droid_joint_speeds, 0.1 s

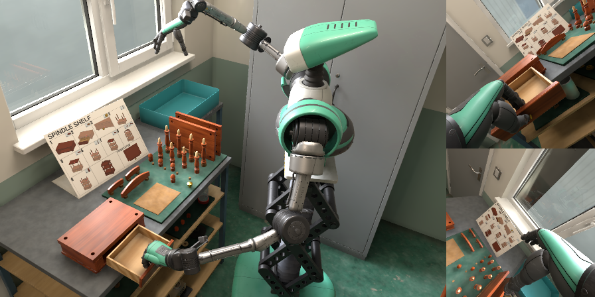R joints 113 37 -74 80 -103 94 -140, 556 -168 570, 0 0 -100, 100 0 0, 96, tips 15 -12 123, 21 106 124, 4 106 125, -13 107 122, -28 104 102. L joints 1 30 19 74 85 -54 -72, 483 429 54, 35 -19 -92, -82 40 -40, 8, tips 15 -27 125, 22 -50 126, 4 -50 124, -13 -47 122, -27 -48 109. Torso joints 367. Base. Camera 163 1240 1112, 10 -82 -57, -99 -14 3

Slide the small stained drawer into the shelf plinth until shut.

[0.00, 0.00, 0.00, 0.00, 0.00, 0.00, 0.00, 0.00, 0.000, 0.000, 0.000, 0.000, 0.000, 0.000, 0.000, 0.000, 0.000, 0.000, 0.000, 0.000, 0.000, 0.000, 0.000, 0.08, 0.00, -0.06, -0.07, -0.02, -0.01, 0.02, 1.00, 0.000, 0.000, 0.000, 0.000, 0.000, 0.000, 0.000, 0.000, 0.000, 0.000, 0.000, 0.000, 0.000, 0.000, 0.000, 0.000, 0.000, 0.000, 0.00]
